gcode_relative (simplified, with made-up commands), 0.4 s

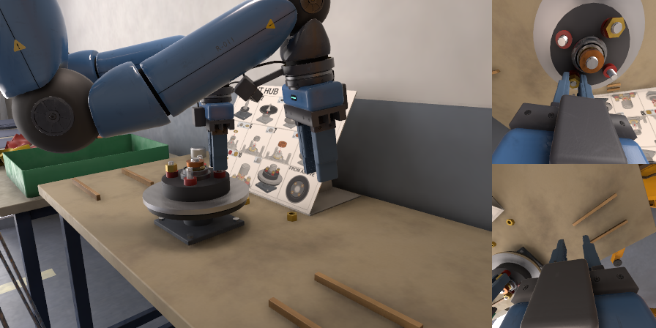R 462 -392 187, 14 -6 -99, -42 -91 0, 34. L 480 -117 139, 0 0 -100, 39 92 0, 20. Base. Camera 37 -733 341, 62 74 -26, 76 -65 -2

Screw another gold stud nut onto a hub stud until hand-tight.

T2 G91 G1 X0.1 Y0.4 Z-0.1 A0.2 B0.4 C-1.5 S35.1
